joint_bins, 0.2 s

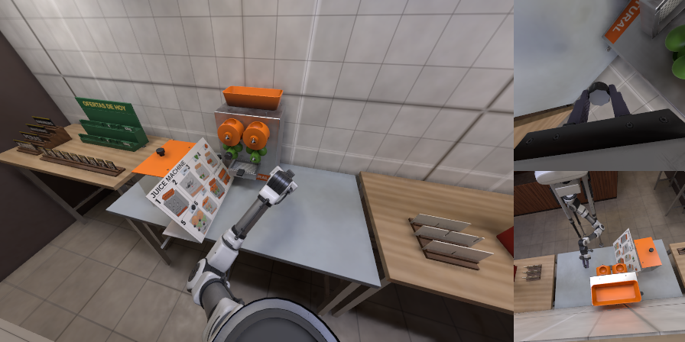R joints -62 43 70 121 -26 -78 7, 825 30 192, 79 -7 -61, 41 80 44, 35. Torso joints 674. Base. Camera 252 21 714, 74 19 -65, 24 -97 0

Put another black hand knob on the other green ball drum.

96 125 143 138 125 159 171 57 128 128 128 128
